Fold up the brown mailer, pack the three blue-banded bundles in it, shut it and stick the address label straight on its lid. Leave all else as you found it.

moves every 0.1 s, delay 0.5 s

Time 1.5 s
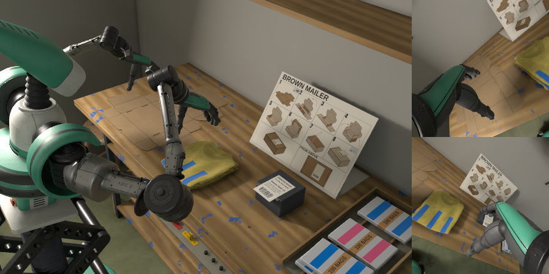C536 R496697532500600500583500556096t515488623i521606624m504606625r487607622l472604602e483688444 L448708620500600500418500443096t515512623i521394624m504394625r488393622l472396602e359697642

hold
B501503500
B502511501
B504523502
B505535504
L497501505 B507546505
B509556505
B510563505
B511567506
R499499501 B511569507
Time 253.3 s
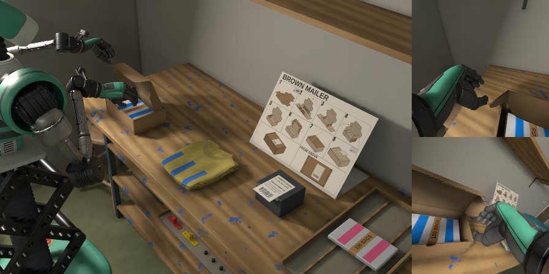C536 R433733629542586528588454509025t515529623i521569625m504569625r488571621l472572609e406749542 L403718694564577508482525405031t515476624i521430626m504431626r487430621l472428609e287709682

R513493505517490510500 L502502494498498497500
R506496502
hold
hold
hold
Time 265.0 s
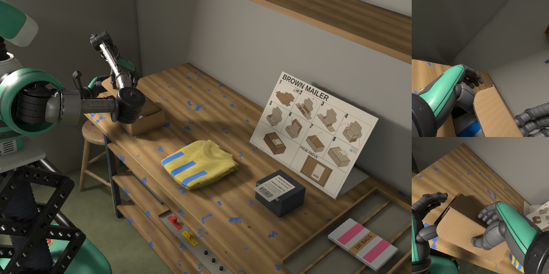C536 R422729655485598491581517556053t513513624i521581625m503582625r488577622l473579609e441702570 L411740680594510533534498406045t516488623i521427625m504428625r488427621l472425609e293743655

Rt500499500 L474505518497517505500e448475505
Rm501500500 L482505529495527507500e448460522
Rt500498500 L487505534494533509500e455447535
Ri500501500 L489504533495534510500t499503500i500497500m500496500r500496500l500496500e468439543
L495496527501530513500t499509500i500491500m500491500r500491500l500491500e485433550
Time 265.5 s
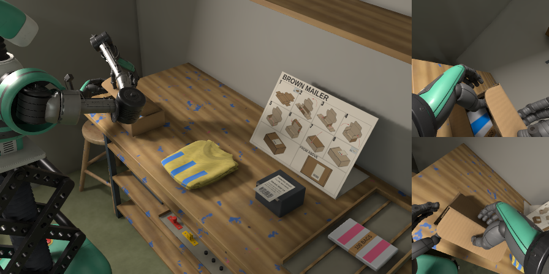C536 R422730655485599491581517556050t515516624i521580625m504582626r488577622l473579609e441702570 L402741675594511533533497406039t515482624i521427625m504428625r488427621l472425609e284745647

Rt500501500i500499500m500498500l500501500 L502490521508525517500t500514500i500486500m500486500r500486500l500486500e501432552
Rt500503500i500497500r500498500l500498500 L508485515514520520500t500512500i500488500m500488500r500488500l500489499e512441544
Rt501504500m500497500 L509484513518517522500t500508500l500494499e515457531
L510483510520517522500e517474521
Rt500501500 L511483508520518522500e520487517
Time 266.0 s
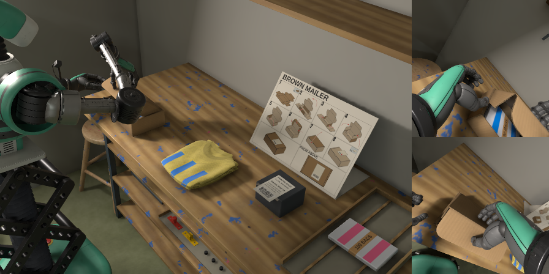C536 R422730655486599491581517556052t515514624i521581625m504582625r488577622l473579609e441703570 L393744686596524489490491401038t515480624i521427625m504427625r488426621l472424609e261725657

Rm499498500 L512482506521518522500
Ri500501500 L513482505521519523500
L516483504521520521500
Rt500499500 L518486504519522519500
Rm500499500 L523494503515526514500
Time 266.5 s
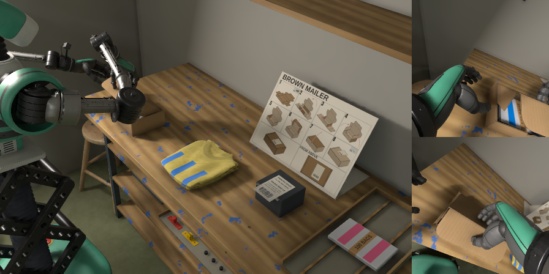C536 R422730655486599491581517556050t515516624i521579625m505582626r488576622l473577609e441702570 L395738693574559468458504409068t515495624i521412625m504412625r488412621l472410609e266700676

L529499502510531509500
L534505500507534506500
L535504500506535504500
L535505499505535504500
L535504500505535504500
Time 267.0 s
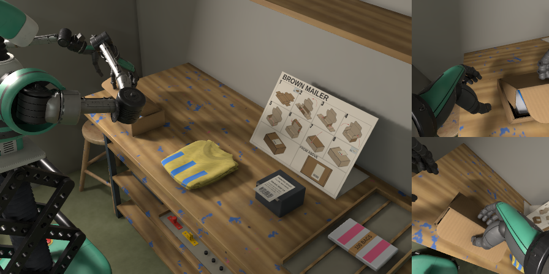C536 R422730655486599491581517556050t515515624i521580625m504581626r488576622l473577609e441703570 L401732696537589475428510431068t515495624i521412625m504412625r488411621l472409609e281701683

L535505499506535504500
L535505498507535504500
L533507487510533500500
L532508474513532494500
L530511466515530490500
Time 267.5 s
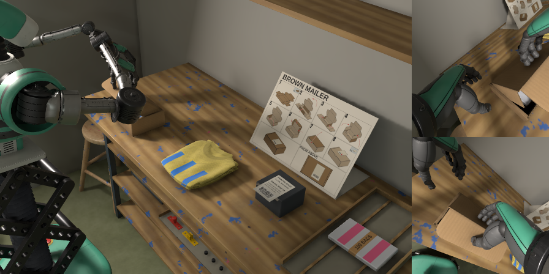C536 R422730655486599491581517556051t515515624i521580625m504581626r488576622l473577609e441703570 L416733697511596473402506482068t515495624i521412625m504412625r488411621l472409609e307705686

L530511465516530489500
L530511465516530489500e525498484
L529510465515530489500e524494484
L520507475510521492500
L509503489505509496500
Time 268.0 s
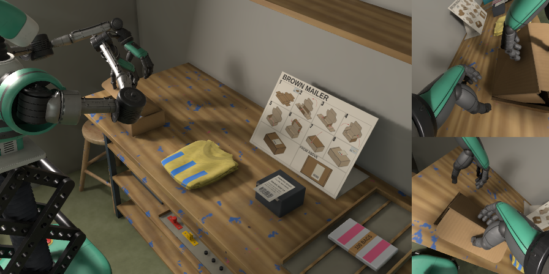C536 R422730655486599491581517556051t515514624i521580625m504581626r488576622l473577609e441703570 L432737692496599485408502540068t515495624i521412625m504412625r488411621l472409609e338700679

hold
hold
hold
hold
hold
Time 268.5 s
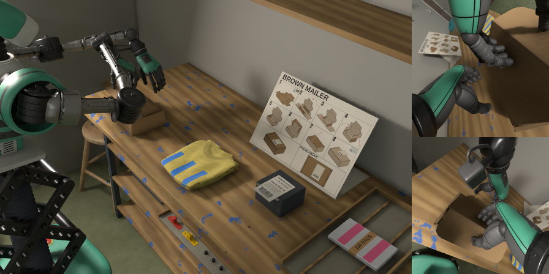C536 R422730655485599491581517556051t515514624i521580625m504581626r488576622l473577609e441702570 L447742676511599509439500579068t515495624i521412625m504412625r488411621l472409609e350699671

hold
L499499500
hold
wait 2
L498514499
L496527498500498500500
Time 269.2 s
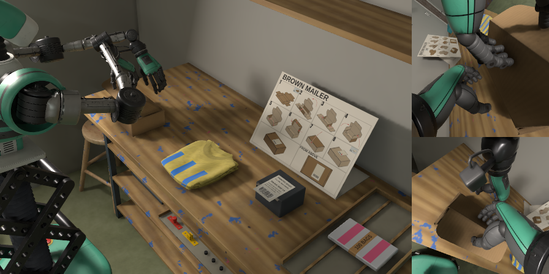C536 R422730655486599491581517556051t515514624i521580625m504581626r488576622l473577609e441703570 L447742676513599510439500579068t515495624i521412625m504412625r488411621l472409609e350699671

L495532498
R499500500501500500500 L496525499
R498503497504499496500r500501500l500501500 L496515497
R496506495507499491500t500501500r500503500l500503500 L496507497
R495508494509500487500t500506500i500497500m500498500r500499500l500500499 L497501497
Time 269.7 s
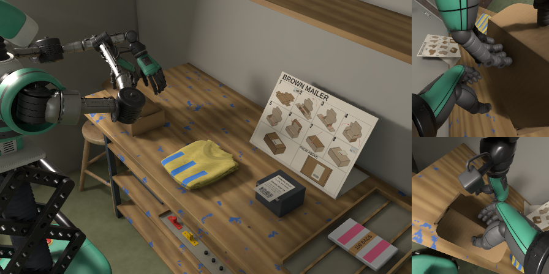C536 R422730655486599491581517556051t515514624i521580625m504581626r488576622l473577609e441702570 L447745676513599510439500579068t515495624i521412625m504412625r488411621l472409609e350700671

R496508496511500485500t500508499i500496499m500498499l500499500
R496509497512500484500
R497509497512500483500t500506500i500496500m500496500r500498500l500498500 Li502499500
R497509497511500484500t500505500i500496500e501502496
R498509498510500485500m500498500r500498500l500498500
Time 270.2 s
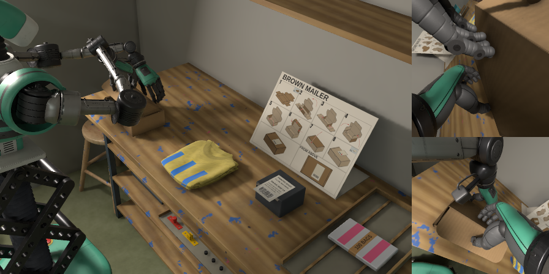C536 R422731654493600497581507558050t515515624i521580625m504581626r488577622l473579609e442703568 L445754675512599510438500578068t515495624i520412625m504412625r488411621l472409609e347706671

R499509499510500486500t499505500i500495500m500497500l500497500
R499508499510500486500
R499508499509500487500r500499500 Li502499500
R499507499508500489500t500503499
R499507499507500491500r500499500 Li503499500
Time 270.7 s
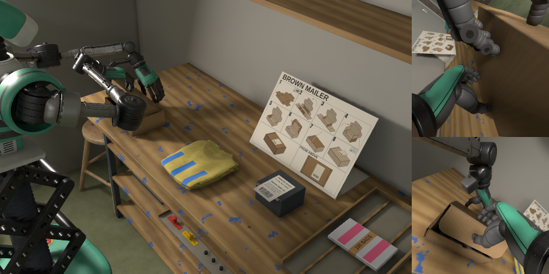C536 R421735653521597516579474556040t516521624i521576625m504577625r488574622l473575609e443706565 L445754675512599510437500578069t515495624i520412625m504412625r488411621l472409609e346706671

R500506499505500493500
R500505500503501495500r500499500
Li502500500
Rr500499500
R502501500500500500500
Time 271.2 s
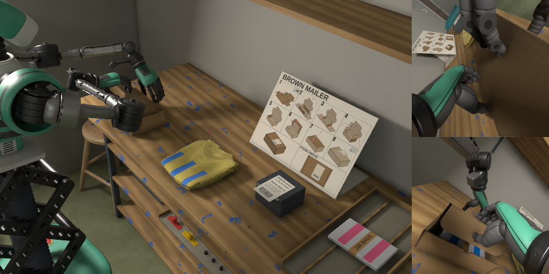C536 R421738653540587530571450550034t515524624i521572625m504574625r488572622l473573609e442708564 L445754675513599510437500578069t515495624i520411625m504412625r488411621l472409609e346706671

hold
Rr500499500
R502502501
R503503500501500499500
R502505500502500498500r500499500e500499501
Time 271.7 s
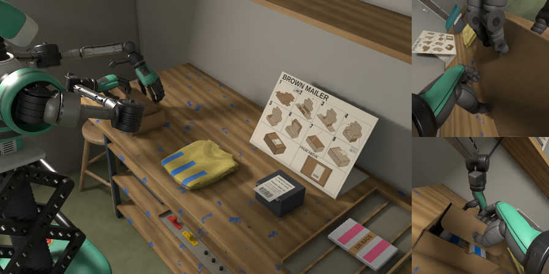C536 R420739653545583533568445548033t515525623i521572625m504574625r488571622l473573609e441709565 L445754675513599510437500578068t515495624i521412625m504412625r488411621l472409609e346706671

R500508499503501496500
R499510499503501494500
R498510498504500494500 Li502499501
R498510498503500495500
R499510498503500496500t499504500i500497499m500498499r500499500l500499500 L499500499500501501500
R499509498502500497500l500497500 Li502500500
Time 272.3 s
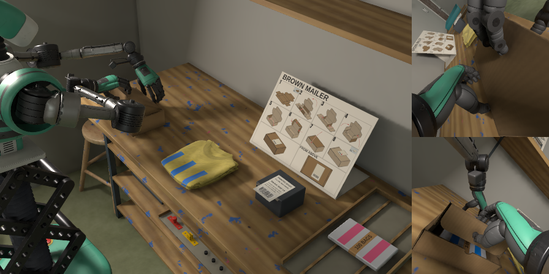C536 R421739653545582534567443548033t516525623i521572625m504574625r488571622l473573609e442709565 L445754675513599510437500578068t515495624i521412625m504412625r488411621l472409609e346706671

R500507499m500498500 L499501499t501496500i501499500m500501500
R499505498498501502500t500502500i500499500m500500501l500499500 Lt501492500i500501500m500502500
R498503497494501508500t500500499i500500501m500501500r500501500l500502500 Lt501488500i500504500m500503500
R497500497491500513500t500500499l500503500e503497496 Lt500493500m500501500
R497498497489500516500t500500499i500500499m500502500r500501500l500503500 Lt500499500i501504500
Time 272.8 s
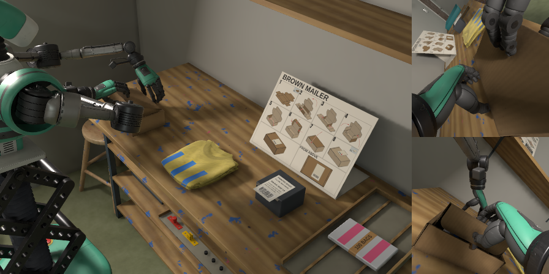C536 R419743652552577538562436544033t516525623i521572625m504574625r488571622l473573609e440711566 L445754675512599510437500578069t515495624i521411626m504412625r488411621l472409609e346706671

R497497497489500516500t500499500i500501499m500502500r500501500l500503500 Lt500504500i501502500m500499500
R497498498490500514500t500497500i500501499m500502500r500502500l500504500 Lt500505500
R497499499491500512500t500491501i499507500m500506500r500508500l500510500 Lt500508500i501498500m500498500
R498502499493500510500t499490501i499507500m500506499r500510499
R498504499494500508500i499507501m500505500r500507499
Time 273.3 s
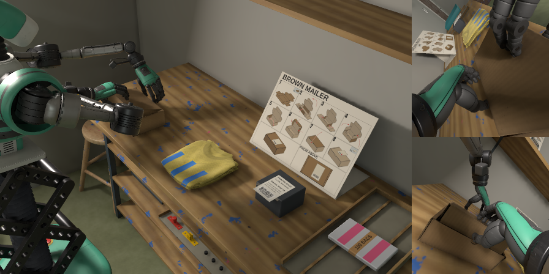C536 R418745651546582533568443547036t516523623i522574626m504575625r488572622l473572609e440712565 L445754675512599510437500578057t515485624i520412626m504414625r488411621l472409609e346706671

R499506499496500506500m500503500l500502500
R498506499497500505500t500498500 Li502499499
R498508498497500504500i500499500m501500501r500499500e500500499
R498507499498500503500i500497500
Rm501498501 Li502499500
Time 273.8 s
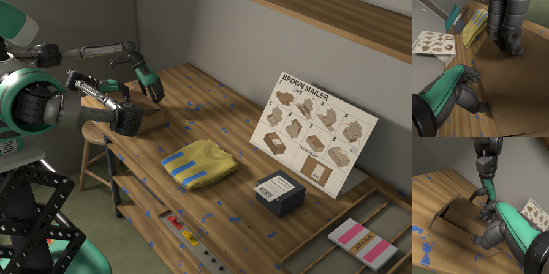C536 R416745649525595519578469554050t515516624i521581625m504583625r488580622l472582609e441712563 L445754674512599510437500578066t515493624i520412626m504412625r488411621l472409609e346706671

Rm500497500
R500501500
Rm500496500
R500501500499500501500 L500498500t500498500i501505501m500503500r500503500l500503501
R499504500498500503500m500496500 L501488502t500492500i500510501m500508500r500509500l500508501
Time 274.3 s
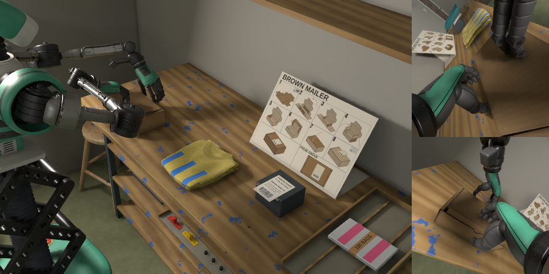C536 R415748649518598513580478556057t515512624i521584626m504586625r488582621l472584609e441712563 L445754675512599510437500578068t515494624i521411625m504412625r488411621l472409609e346706671

R499507499497500505500m500495500 L501476506500500500500t500488500i500513500m500512500r500512500l500511500
R499509499496500505500 L491468512498498501500t500489500i500511500m500512500r500512500l500510499
R500508500497500504500m500495500 L478467517497496504500t500490500i500507500m500511500r500510500l500509499
R500507500498500503500m500496500 L468469519496495505500t500492500i500505500m500505500r500505500l500505500e476489521
R500506500 L465468516495494506500t500497500i500505500m500504500r500504500l500505500
R499505500 L462470513494494506500i500501500m501500500
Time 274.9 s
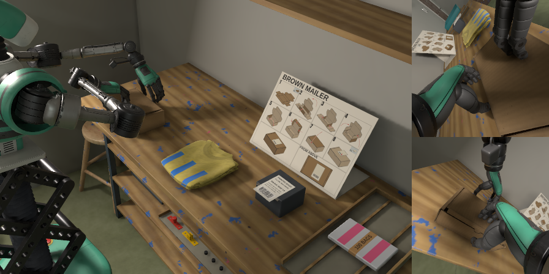C536 R415749649516598512580480556056t515512624i521582626m504586625r488582621l472584609e441712563 L445753675511599510438500578062t515492624i521415626m504415625r488415621l472413610e347705671

L463472509494494506500t501489497i500507498m500504499
L475482506496496504500t500498500i500501500m500501500
L490492502t500493499i500504500m500502500
Ri501499499 L499499500t499504501i500498501m500499501
L501500500500500501500
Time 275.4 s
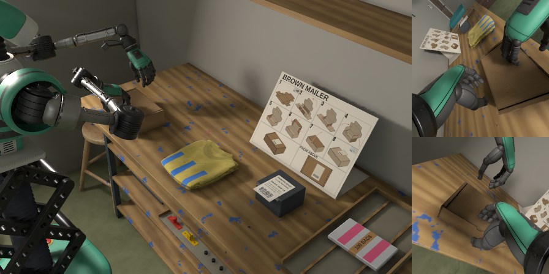C536 R415752648510599508581487557055t515512624i521582626m504582625r488582621l472584609e440713562 L434737682506600505433500574034t515478625i521429625m504429625r488429621l472426609e339700679

Lm500499500
R499497499
R498484498
R509474491500500500500m501498500e509487493
R527471478501500499500m500501500e518483472
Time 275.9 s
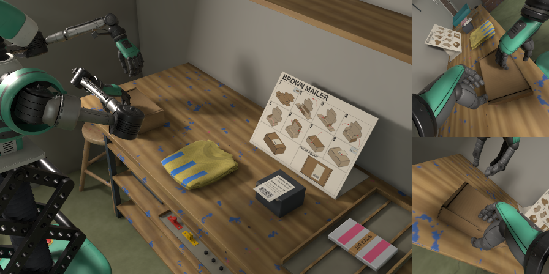C536 R414752649511599509581486557055t515512624i521582626m504583625r488582621l472584609e440714562 L423729684500600500429500570025t515472624i521433625m504431625r488430621l472428609e331699683

R543474466501500498500e523481452
R549476461502500498500e520482443
R550478461502500498500e515480439
R549482461501500498500e509479437
R550485460
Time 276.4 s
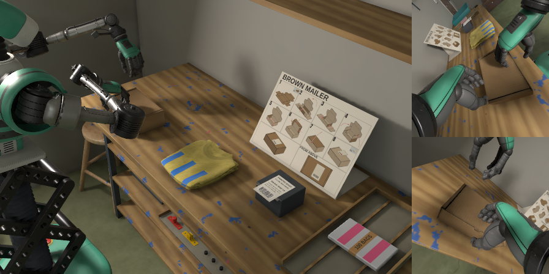C536 R415747647510599508581487557053t515512624i522581625m504580625r488582621l472584609e442712562 L424730684499600500428500570030t515476624i521431625m504431625r488430621l472428609e331699683

R551490457499500500500
R552494456499500501500
R552495456499500501500
R552495456499500501500
R552494456499501501500
